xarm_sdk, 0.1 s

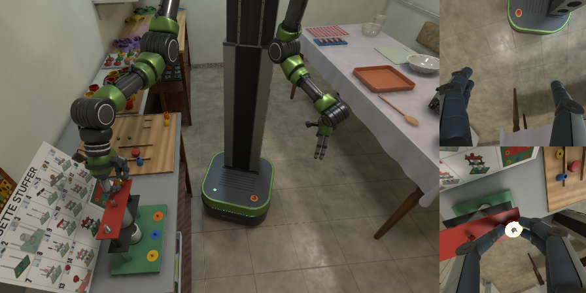R 709 -248 231, -19 -3 -98, -97 -15 19, 21, tips 0 -20 145, 12 17 146, -12 19 147. L 170 390 24, 0 0 -100, -100 0 0, 126, tips 0 75 145, 12 -74 147, -12 -74 147. Base. Camera 1054 169 809, -68 -20 -70, -26 97 -2
right.set_servo_cartesian([708.7, -247.8, 231.4, 169.1, 0.1, -81.3])
right.set_gripper_position(141)
right.move_thumb(0.0, -19.9, 145.2)
right.move_index(11.5, 17.3, 146.4)
right.move_middle(-11.5, 19.1, 146.7)
left.set_servo_cartesian([170.5, 389.8, 24.1, -180.0, -0.1, -89.8])
left.set_gripper_position(850)
left.move_thumb(0.0, 75.2, 145.4)
left.move_index(11.5, -74.1, 146.5)
left.move_middle(-11.5, -74.1, 146.5)
base.move(0.0, 0.0, 0.0)

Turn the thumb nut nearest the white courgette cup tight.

right.set_servo_cartesian([708.6, -247.5, 232.3, 169.1, 0.1, -77.8])
right.set_gripper_position(142)
right.move_thumb(0.0, -20.9, 145.2)
right.move_index(11.5, 18.3, 146.4)
right.move_middle(-11.5, 20.2, 146.7)
left.set_servo_cartesian([170.3, 390.1, 24.0, -179.9, -0.1, -89.8])
base.move(0.1, 0.1, 0.0)
